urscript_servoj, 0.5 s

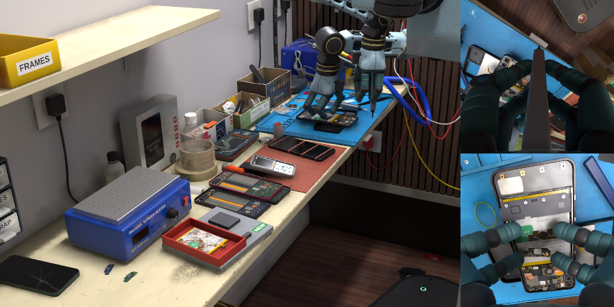R joints 33 10 -57 88 28 -95 141, 435 -14 16, 9 1 -100, 9 -100 0, 28, tips 19 -22 109, 19 22 109, -19 22 109, -19 -22 109. L joints 95 2 -116 110 -98 68 -112, 310 -37 97, 7 4 -100, -75 66 -3, 7, tips 19 13 131, 19 -10 131, -19 -5 130, -19 5 130. Torso joints 691. Base. Camera -528 1255 645, 66 -62 -42, -70 -71 -5
servoj([0.5695, 0.1736, -0.9988, 1.5393, 0.4957, -1.6556, 2.4524]) # right
rq_move(192) # right
set_thumb([0.019, -0.022, 0.109]) # right
set_index([0.019, 0.022, 0.109]) # right
set_middle([-0.019, 0.022, 0.109]) # right
set_ring([-0.019, -0.022, 0.109]) # right
servoj([1.6581, 0.0433, -2.0192, 1.9168, -1.7058, 1.1886, -1.9627]) # left
rq_move(239) # left
set_thumb([0.019, 0.013, 0.131]) # left
set_index([0.019, -0.010, 0.131]) # left
set_middle([-0.019, -0.005, 0.130]) # left
set_ring([-0.019, 0.005, 0.130]) # left
set_torso([0.691])
set_base([0.000, 0.000, 0.0000])

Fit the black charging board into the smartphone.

servoj([0.5623, 0.1754, -1.0014, 1.5283, 0.4907, -1.6395, 2.4479]) # right
rq_move(191) # right
set_thumb([0.019, -0.022, 0.110]) # right
set_index([0.019, 0.022, 0.110]) # right
rq_move(255) # left
set_thumb([0.018, -0.002, 0.125]) # left
set_index([0.017, 0.015, 0.117]) # left
set_middle([-0.019, 0.015, 0.117]) # left
set_ring([-0.019, -0.015, 0.117]) # left
